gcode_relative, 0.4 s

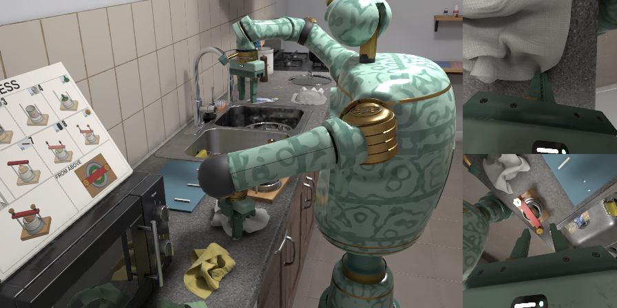R 379 -251 327, 0 1 -100, 83 -56 0, 40. L 363 59 13, 1 0 -100, -79 61 0, 2. Base. Camera 128 1126 726, 20 -90 -39, -98 -21 -4

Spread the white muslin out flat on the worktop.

T1 G91 G1 X-0.2 Y12.6 Z-2.3 A0.0 B0.0 C1.0 S40.1
T2 G91 G1 X-0.8 Y1.1 Z7.0 A-0.1 B0.0 C0.9 S0.0
